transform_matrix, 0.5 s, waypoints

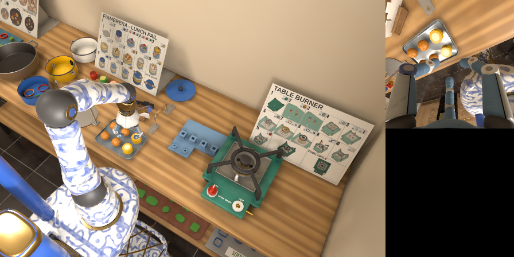R 362 99 1026, -3 11 -99, -87 -48 -2, 46, tips 0 -31 147, 27 16 147, -27 15 147. Base. Camera -126 -503 2079, 50 30 -81, 53 -85 1
matrix: 0.483 -0.875 -0.031 0.362 -0.869 -0.484 0.107 0.099 -0.109 -0.025 -0.994 1.026; gripper: 0.046; thumb: 0.000 -0.031 0.147; index: 0.027 0.016 0.147; middle: -0.027 0.015 0.147
base: 0.000 0.000 0.000

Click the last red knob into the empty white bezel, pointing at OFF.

matrix: 0.483 -0.875 -0.032 0.363 -0.869 -0.484 0.108 0.099 -0.110 -0.024 -0.994 1.026; thumb: 0.000 -0.031 0.146; index: 0.027 0.016 0.146
base: -0.001 0.049 0.001
